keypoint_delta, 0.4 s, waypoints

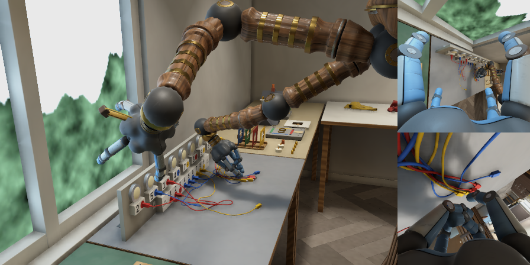R 180 698 1648, 62 77 -17, 74 -64 -19, 0, tips 0 18 153, 22 0 179, 0 -23 110, -22 0 179. L -170 308 955, -33 51 79, -47 -82 33, 195, tips 0 110 179, 110 0 179, 0 -110 179, -110 0 179. Base. Camera 747, -1 29 96, 100 3 0

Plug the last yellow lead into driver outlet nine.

R501532496501500501501500501t500505494i500500499m500497504r500500499 L500500500 B500500500
